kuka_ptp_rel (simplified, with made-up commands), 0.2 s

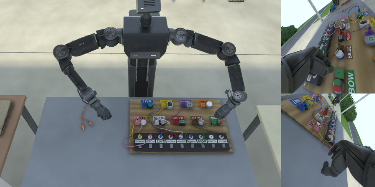R joints 69 74 -92 112 89 -35 -45, 460 -261 133, 22 -9 -97, 32 95 -2, 12, tips 14 22 90, 14 57 91, 5 36 62, -8 33 55, -18 33 50. L joints 50 78 -73 73 132 -59 -79, 438 460 106, -10 -8 -99, -57 82 -1, 2, tips 12 -29 105, 13 -49 105, 5 -38 53, -8 -35 47, -18 -35 43. Torso joints 813. Base. Camera 1261 -97 1436, -61 4 -79, 4 100 3

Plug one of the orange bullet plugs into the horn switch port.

R: PTP_REL {A1 -2.93, A2 1.29, A3 1.79, A4 -4.11, A5 12.42, A6 -0.92, A7 -18.00}
R: GRIP(12.6)
L: PTP_REL {A1 -0.30, A2 -0.23, A3 -0.06, A4 -0.22, A5 0.06, A6 0.30, A7 -0.45}
L: GRIP(0.5)
